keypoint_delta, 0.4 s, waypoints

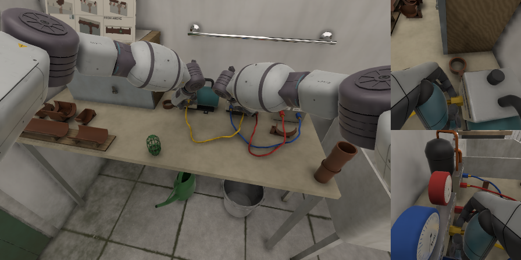R 233 547 713, 1 86 51, 95 16 -28, 4, tips 22 41 133, 27 74 134, 9 56 78. L -33 548 767, 39 81 43, 91 -40 -7, 3, tips 20 -41 132, 27 -73 134, 9 -56 79. Base. Head 16 43. Camera 593, 0 69 73, 100 0 0

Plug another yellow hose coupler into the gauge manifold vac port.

R502500500502501499494500502t501507497i501493497m500500499 L499500501496502499504498498t502493497i501507497m500501500 B499500500
